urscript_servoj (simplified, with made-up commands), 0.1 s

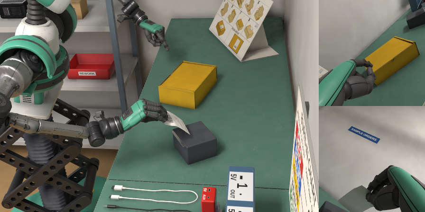R joints 47 100 -74 129 -82 -46 158, 497 -300 179, 85 26 -45, 43 13 89, 0, tips 15 42 124, 21 53 125, 4 52 125, -12 50 121, -28 50 109. L joints -1 135 -24 122 56 23 55, 463 309 129, 18 -22 -96, -82 51 -27, 0, tips 33 -78 94, 29 -110 121, 5 -40 64, -10 -38 59, -22 -37 55. Torso joints 202. Base. Camera 581 -1538 982, -6 85 -53, 100 2 -8
right: servoj([0.8271, 1.7427, -1.2877, 2.2511, -1.4293, -0.8085, 2.7541])
right: rq_move(255)
right: set_thumb([0.015, 0.042, 0.124])
right: set_index([0.021, 0.053, 0.125])
right: set_middle([0.004, 0.052, 0.125])
right: set_ring([-0.012, 0.050, 0.121])
right: set_little([-0.028, 0.050, 0.109])
left: servoj([-0.0257, 2.3641, -0.4234, 2.1250, 0.9707, 0.3954, 0.9589])
left: rq_move(255)
left: set_thumb([0.033, -0.078, 0.094])
left: set_index([0.029, -0.110, 0.121])
left: set_middle([0.005, -0.040, 0.064])
left: set_ring([-0.010, -0.038, 0.059])
left: set_little([-0.022, -0.037, 0.055])
set_torso([0.202])
set_base([0.000, 0.000, 0.0000])

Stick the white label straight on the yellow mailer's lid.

right: servoj([0.8311, 1.7720, -1.2786, 2.2720, -1.4237, -0.8012, 2.7672])
right: set_thumb([0.017, 0.053, 0.119])
right: set_index([0.021, 0.047, 0.122])
right: set_middle([0.004, 0.047, 0.123])
right: set_ring([-0.012, 0.049, 0.121])
right: set_little([-0.027, 0.050, 0.109])
left: servoj([-0.0285, 2.3636, -0.4205, 2.1236, 0.9710, 0.3939, 0.9593])
left: set_thumb([0.033, -0.078, 0.095])
left: set_index([0.029, -0.111, 0.121])
left: set_middle([0.005, -0.040, 0.065])
set_base([0.000, 0.000, 0.0001])
